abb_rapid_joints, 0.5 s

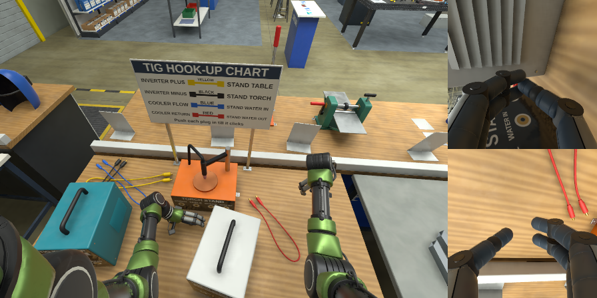R joints 2 22 81 -29 -85 -110, 638 -271 190, 7 15 -99, -32 94 12, 23, tips 0 -20 145, 12 19 147, -12 20 147. L joints 21 6 68 29 -83 -117, 463 177 74, 3 -94 -34, 5 34 -94, 0, tips 0 3 144, 12 -4 146, -12 -4 146. Torso joints 834. Base. Camera 113 14 978, 66 11 -74, 17 -99 0
T_ROB_R: MoveAbsJ [1.8,22.0,80.7,-29.0,-85.3,-110.0], vmax, fine, tool0;
T_ROB_R: g_MoveTo 22.8;
T_ROB_R: Set_thumb [0.0,-20.4,145.3];
T_ROB_R: Set_index [11.5,19.5,146.7];
T_ROB_R: Set_middle [-11.5,19.5,146.7];
T_ROB_L: MoveAbsJ [20.9,6.3,67.8,29.5,-83.5,-117.3], vmax, fine, tool0;
T_ROB_L: g_MoveTo 0.0;
T_ROB_L: Set_thumb [0.0,3.2,143.9];
T_ROB_L: Set_index [11.5,-4.5,146.1];
T_ROB_L: Set_middle [-11.5,-4.5,146.1];
Set_torso [833.7];
Set_base [0.0,0.0,0.0];

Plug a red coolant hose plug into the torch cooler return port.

T_ROB_R: MoveAbsJ [1.8,22.0,80.6,-29.0,-85.2,-110.0], vmax, fine, tool0;
T_ROB_R: g_MoveTo 23.3;
T_ROB_R: Set_thumb [0.0,-20.2,145.7];
T_ROB_R: Set_index [11.5,20.2,146.7];
T_ROB_R: Set_middle [-11.5,20.2,146.7];
T_ROB_L: MoveAbsJ [18.3,6.2,66.1,30.0,-80.7,-116.0], vmax, fine, tool0;
T_ROB_L: Set_thumb [0.0,3.0,143.7];
T_ROB_L: Set_index [11.5,-4.5,145.1];
T_ROB_L: Set_middle [-11.5,-4.5,145.1];
